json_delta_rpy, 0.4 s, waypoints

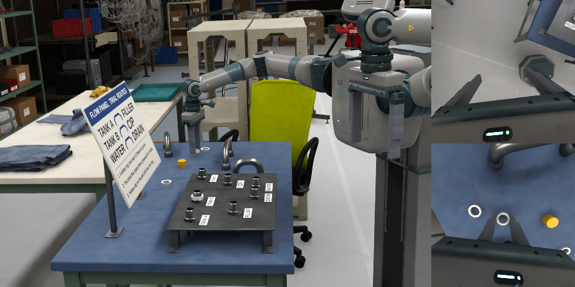R 444 -662 31, 0 0 -100, 71 71 0, 37. L 422 529 350, 0 0 -100, 0 -100 0, 128. Base. Camera 1170 1549 725, -33 -90 -28, -93 36 -5

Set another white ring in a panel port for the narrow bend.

{"right": {"position": {"x": 0.3, "y": 140.9, "z": 53.0}, "rotation": {"roll": 0.3, "pitch": 0.2, "yaw": -0.1}, "grip": 0.24}, "left": {"position": {"x": -0.3, "y": 0.4, "z": 0.0}, "rotation": {"roll": 0.0, "pitch": -0.1, "yaw": 0.0}}, "base": {"forward": 0.0, "left": 0.1, "turn_left": 0.0}}
